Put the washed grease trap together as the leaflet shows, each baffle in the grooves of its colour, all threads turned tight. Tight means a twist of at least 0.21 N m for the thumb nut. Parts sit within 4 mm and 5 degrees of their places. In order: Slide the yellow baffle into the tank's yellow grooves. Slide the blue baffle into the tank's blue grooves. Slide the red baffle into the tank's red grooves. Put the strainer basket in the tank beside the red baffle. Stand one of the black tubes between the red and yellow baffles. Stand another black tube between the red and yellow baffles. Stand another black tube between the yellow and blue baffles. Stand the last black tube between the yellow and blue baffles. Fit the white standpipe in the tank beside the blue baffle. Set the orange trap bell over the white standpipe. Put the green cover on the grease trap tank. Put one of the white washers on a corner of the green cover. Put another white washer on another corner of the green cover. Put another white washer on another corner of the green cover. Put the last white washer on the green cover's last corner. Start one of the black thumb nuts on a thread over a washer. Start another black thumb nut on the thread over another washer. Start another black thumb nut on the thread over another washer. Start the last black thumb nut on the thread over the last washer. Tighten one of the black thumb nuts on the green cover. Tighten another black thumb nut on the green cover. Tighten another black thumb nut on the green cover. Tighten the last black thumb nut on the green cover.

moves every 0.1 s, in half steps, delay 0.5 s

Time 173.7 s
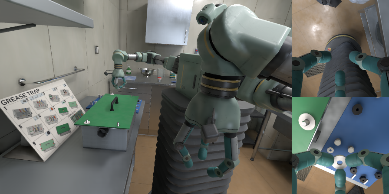C518 R453575520500600500506500600020t500481632i515509632m485508632e513518558 L531554312500600500400500494034t500525647i521487646m478487647e590518281

R548498355
R537498349
R529500348
R523500346
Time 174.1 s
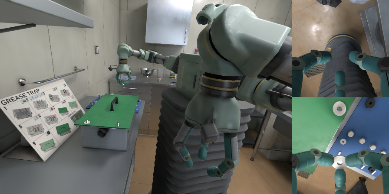C518 R463566509500600500506500600020t500481632i515509632m485508632e513516558 L531553312500600500400500494034t500525647i521487646m478487647e590518281

R515502345
R511500344
R505502345
R503502345
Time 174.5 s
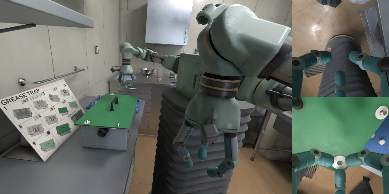C518 R470565488500600501506499600020t500481632i515509632m485508632e502512551 L531554312500600500400500494034t500525647i521487646m478487647e590518281

R501504345t500503498i497496497m503499499
R499506345500498500500
R497510346
R497514346i497497498m501499499
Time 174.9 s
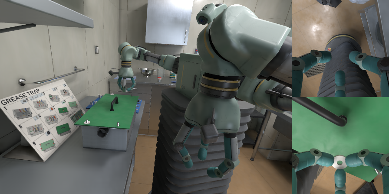C518 R473565465500600501506499600020t500481632i515509632m485508632e485510533 L531554312500600500400500494034t500525647i521487646m478487647e590518281

R499520349t500502498i498498498m500499499
R500526351
R508526356
R515524365
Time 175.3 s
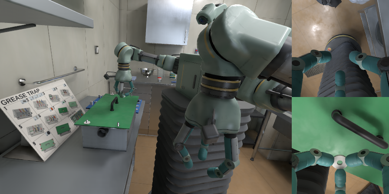C518 R472566441500600501506499600019t500481632i515508632m486508632e472510510 L531554312500600500400500494034t500525647i521487646m478487647e590518281

R518518389498500502500
R518510418
R514504451
hold
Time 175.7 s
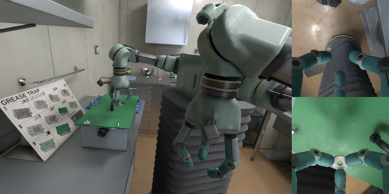C518 R471569417501600501505499600020t500481632i515508632m485508632e466511487 L531554311500600500400500494034t500525647i521487646m478487647e590518281

Ri498499499m502499499
hold
hold
hold
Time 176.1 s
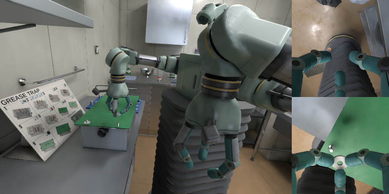C518 R473572398500600501505499600020t500481632i515508632m485508632e466513468 L531554311500600500400500494034t500525647i521487646m478487647e590518281

hold
hold
Ri497499499m502498499
R501498506
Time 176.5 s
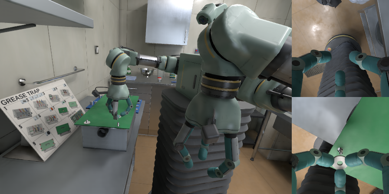C518 R474573395500600501505499600020t500481632i515508632m485508632e466513465 L531554312500600500400500494034t500525647i521487646m478487647e590518281

hold
hold
Ri497499498m503498498
hold
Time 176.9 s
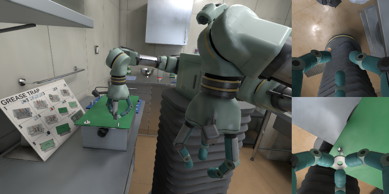C518 R474573395500600500505500600020t500481632i515508632m485508632e466513465 L531554311500600500400500494034t500525647i521487646m478487647e590518281

hold
R501504504504500500500
R503510504506500501500i496499498
R503524504506500501500m504498498
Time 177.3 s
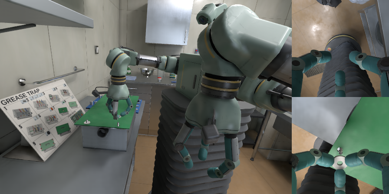C518 R474573395500600500505500600020t500481632i515508632m485508632e466513465 L531554312500600500400500494034t500525647i521487646m478487647e590518281

R504534502506500501500
R502542502
R502542502
R501538504500500500500i497498498
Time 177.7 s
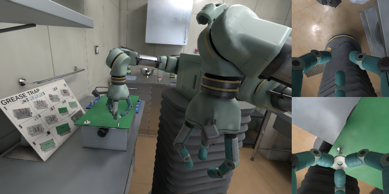C518 R474573395500600501505499600020t500481632i515508632m485508632e466513465 L531554312500600500400500494034t500525647i521487646m478487647e590518281

R501530504
R501520504
R502510502
hold
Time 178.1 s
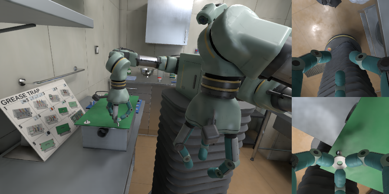C518 R474578396500600504505496600020t500481632i515508632m485508632e466515463 L531554311500600500400500494034t500525647i521487646m478487647e590518281

hold
hold
hold
Rt500501500i498499499m502499499
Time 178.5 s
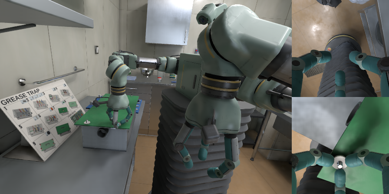C518 R474583396500600504505496600020t500481632i515508632m485508632e466519463 L531554312500600500400500494034t500525647i521487646m478487647e590518281

R501492504t500499500i499500500m501500500
R501480504t500498500i501501500m499501500
R501464504t500497500i503502500m497502500
R502452512500502500500t500495500i506503500m494503500
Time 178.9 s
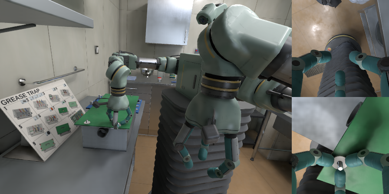C518 R474584396500600504505496600020t500481632i515508632m485508632e466519463 L531554312500600500400500494034t500525647i521487646m478487647e590518281

R505444527500506500500t500494500i508504500m492504500
R507438559500510500500m494504500
R507432590498516500500t500498501i504502501e496466584
R507434620498520500500e496476614
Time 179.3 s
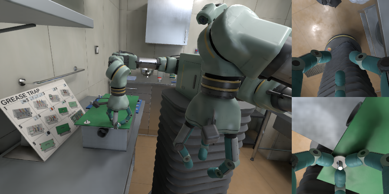C518 R474583396500600504505496600020t500480632i515509632m485508632e466519463 L531554312500600500400500494034t500525647i521487646m478487647e590518281

R509442640498526500500e502480631
R509454652500528502500
R509466656500532502500
R507478658500534502500
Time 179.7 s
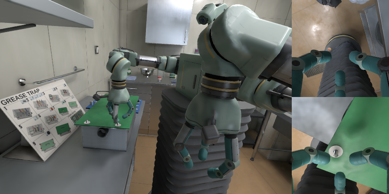C518 R474576398500600504507496600035t500474632i522512632m478512632e466514466 L531554311500600500400500494034t500525647i521487646m478487647e590518281

R504486660500538500500
R504496662500540500500
R504504662500540500500
R504510662500542500500
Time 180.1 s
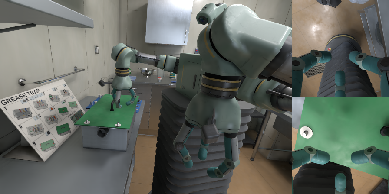C518 R475567417500600503519497598038t500473633i523513633m477514632e466510485 L531553312500600500400500494034t500525647i521487646m478487647e590518281

R502514661500542500500
R500516661498542500500
R500518659498542502500
R498518659498542502500
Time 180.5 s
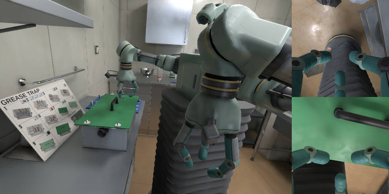C518 R476564441500600502537498593038t500473633i523513633m477514632e471510510 L531554312500600500400500494034t500525647i521487646m478487647e591518281

R498518659500540500500
R494514661500540500500
R493512656500536500500
R491516642500532500500
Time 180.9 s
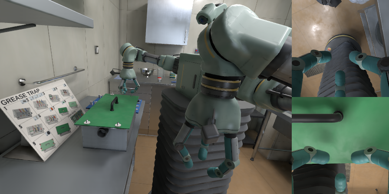C518 R476566465500600502557498582038t500473633i523513633m477514632e485513534 L531554312500600500400500494034t500525647i521487646m478487647e591518281

R491524624500528500500
R489540601500524500500
R490558581502520502500
R492588562502520502500
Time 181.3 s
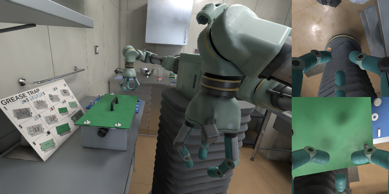C518 R475569490500600501573500568038t500473633i523513633m477514632e504517553 L531554312500600500400500494034t500525647i521487646m478487647e591518281

R494614548500520502500
R496636536500516500500
R497646526500512500500
R498648516
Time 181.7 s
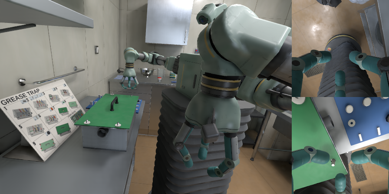C518 R474573510500600500583500556038t500473633i523513633m477514632e520520562 L531553312500600500400500494034t500525647i521487646m478487647e590518281

R501640508
R503618504
R504588502
R504554500
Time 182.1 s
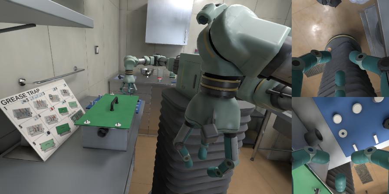C518 R472588518500600500588500547038t500473633i523513633m477514632e525523564 L531554312500600500400500494034t500525647i521487646m478487647e590518281

hold
hold
hold
hold
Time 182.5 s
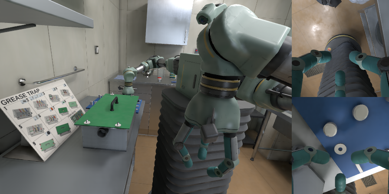C518 R472610520501600500590499544038t500473633i523513633m477514632e522527563 L531554312500600500400500494034t500525647i521487646m478487647e590518281

hold
hold
hold
hold
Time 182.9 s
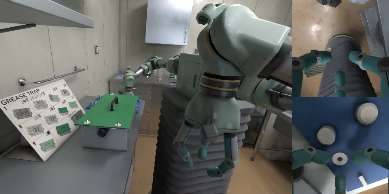C518 R472617520500600500590500544038t500473633i523513633m477514632e520529562 L531553312500600500400500494034t500525647i521487646m478487647e590518281

R500496498
hold
hold
hold
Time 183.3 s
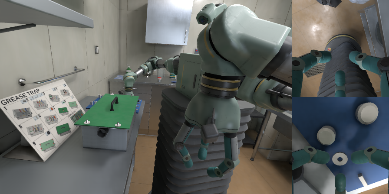C518 R472617520500600500590500544038t500473633i523513633m477514632e520529562 L531554312500600500400500494034t500525647i521487646m478487647e590518281

R502498500
hold
R502500500
R504506500
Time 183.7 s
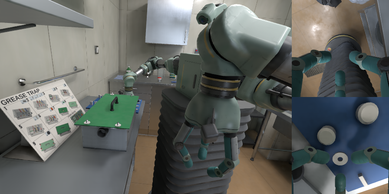C518 R472617520500600500590500544038t500473633i523513633m477514632e520529562 L531554312500600500400500494034t500525647i521487646m478487647e590518281

R504514502
R504518502498500502500
R504516502
R502510500
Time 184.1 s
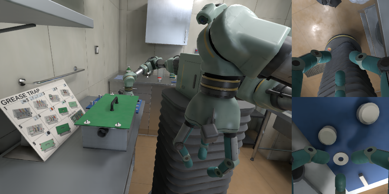C518 R472617520500600500590500544038t500473633i523513633m477514632e520529562 L531554312500600500400500494034t500525647i521487646m478487647e590518281

R504504500500500500500
hold
R502500500
Ri500501500
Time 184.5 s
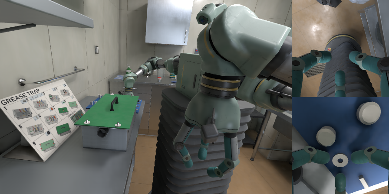C518 R472619520500600500590500544038t500473633i523513633m477514632e520529562 L531554312500600500400500494034t500525647i521487646m478487647e590518281

hold
Rt500506500i496499500m503498500
R502500500i496498500m504498500
R502502500m504498500
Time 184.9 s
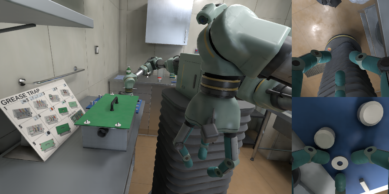C518 R472620520500600500590501544038t500473633i523513632m477514632e520529562 L531553312500600500400500494034t500525647i521487646m478487647e590518281

Rt500503500i496498500m504498500
Ri496498500m504498500
Rt500502501i497498501m504498501
Rt500503501i497498501m503498501
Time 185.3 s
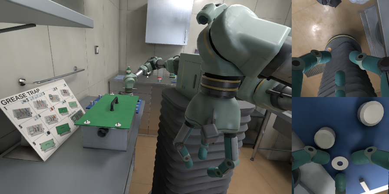C518 R472620520500600500590500545036t500475633i523513632m477513632e520529562 L531554312500600500400500494034t500525647i521487646m478487647e590518281

Ri497498501m504497501
Rt500501500i496497500m504497500
Rt500500499i498499499m502498499
Rt500503497i496497496m504497496
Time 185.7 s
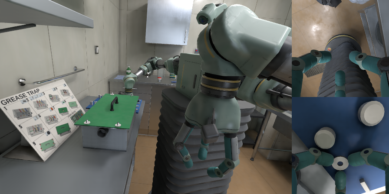C518 R472620520500600500590501545025t500480632i518511632m482511632e520529562 L531554312500600500400500494034t500525647i521487646m478487647e590518281

R502498500i496498497m504498497
R502492500
R502484500
R502474500
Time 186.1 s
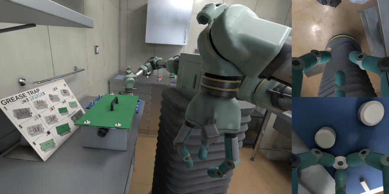C518 R472620520500600500590501544020t500482633i516509633m485509633e520529562 L531554312500600500400500494034t500525647i521487646m478487647e590518281

R502456500t500503499
R504434500
R506402501
R510376499
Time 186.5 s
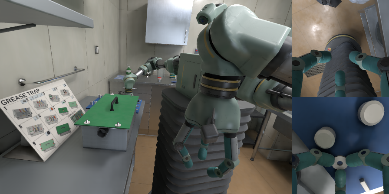C518 R472620520500600500590500545020t500481632i515509632m485509632e520529562 L531554312500600500400500494034t500525647i521487646m478487647e590518281

R519358492
R526354483
R530360467
R530372449
